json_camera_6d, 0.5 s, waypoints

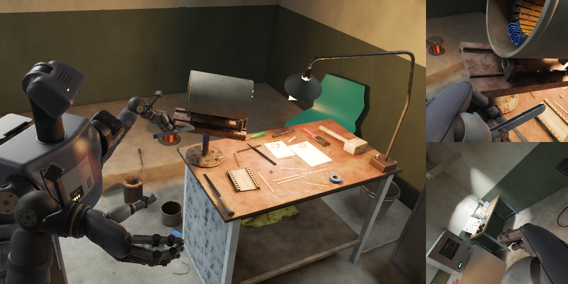R -91 144 681, 85 -14 52, 49 58 -65, 96, tips 15 -12 123, 21 106 124, 4 106 125, -13 107 122, -28 104 102. L -169 -54 1667, 65 73 21, -9 35 -93, 3, tips 16 -37 125, 21 -55 126, 4 -54 125, -12 -52 121, -28 -51 109. Base. Camera 1135, 7 -84 -54
{"right": {"position": [-0.091, 0.144, 0.681], "rotation": [0.207, -0.804, -0.557, 0.492, 0.578, -0.651], "gripper": 0.096, "thumb": [0.015, -0.012, 0.123], "index": [0.021, 0.106, 0.124], "middle": [0.004, 0.106, 0.125], "ring": [-0.013, 0.107, 0.122], "little": [-0.028, 0.104, 0.102]}, "left": {"position": [-0.169, -0.054, 1.667], "rotation": [0.755, -0.586, -0.294, -0.088, 0.353, -0.931], "gripper": 0.003, "thumb": [0.016, -0.037, 0.125], "index": [0.021, -0.055, 0.126], "middle": [0.004, -0.054, 0.125], "ring": [-0.012, -0.052, 0.121], "little": [-0.028, -0.051, 0.109]}, "base": [0.000, 0.000, 0.000]}

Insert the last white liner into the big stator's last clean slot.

{"right": {"position": [-0.091, 0.144, 0.681], "rotation": [0.207, -0.804, -0.557, 0.492, 0.578, -0.651], "gripper": 0.096, "thumb": [0.015, -0.012, 0.123], "index": [0.021, 0.106, 0.124], "middle": [0.004, 0.106, 0.125], "ring": [-0.013, 0.107, 0.122], "little": [-0.028, 0.104, 0.102]}, "left": {"position": [-0.236, -0.150, 1.685], "rotation": [0.794, -0.554, -0.250, -0.100, 0.287, -0.953], "gripper": 0.000, "thumb": [0.016, -0.048, 0.122], "index": [0.020, -0.047, 0.123], "middle": [0.004, -0.051, 0.124], "ring": [-0.012, -0.051, 0.122], "little": [-0.028, -0.051, 0.109]}, "base": [0.000, 0.000, -0.001]}
